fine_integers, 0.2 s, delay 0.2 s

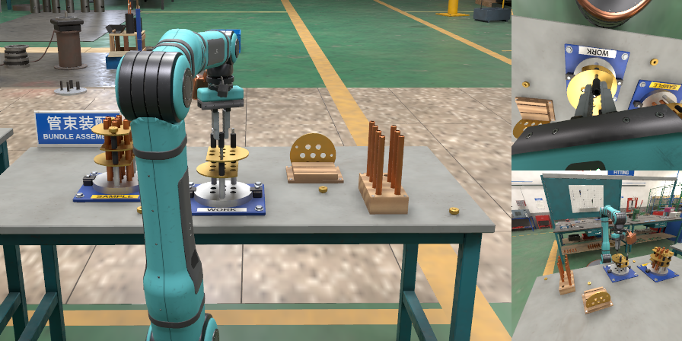R 448 -210 208, 0 0 -100, -1 100 0, 14. Base. Camera -1176 277 680, 89 -32 -32, -34 -94 0
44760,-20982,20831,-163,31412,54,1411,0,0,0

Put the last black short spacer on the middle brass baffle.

44767,-21035,17424,-165,31404,55,0,17,-7,0
